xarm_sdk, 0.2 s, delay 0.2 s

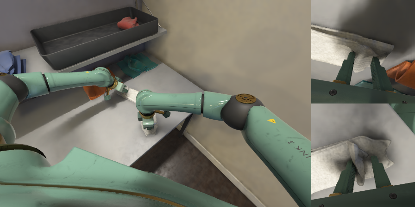R 366 131 18, 0 0 -100, -92 -39 0, 30. L 548 366 21, 46 -10 -88, 20 98 -1, 30. Base. Head 17 54. Camera 135 22 565, 56 17 -81, 30 -95 0
right.set_servo_cartesian([366.3, 131.0, 18.1, -179.9, 0.1, -67.3])
right.set_gripper_position(232)
left.set_servo_cartesian([547.6, 366.3, 20.8, -179.4, 28.2, 168.6])
left.set_gripper_position(232)
base.move(0.0, 0.0, 0.0)
head.move(17.3, 54.4)

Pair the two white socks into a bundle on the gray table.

right.set_servo_cartesian([361.1, 128.2, 16.4, -180.1, 0.1, -67.3])
right.set_gripper_position(309)
left.set_servo_cartesian([548.2, 372.4, 20.2, -180.1, 28.4, 168.3])
left.set_gripper_position(309)
base.move(-0.1, 0.0, 0.0)
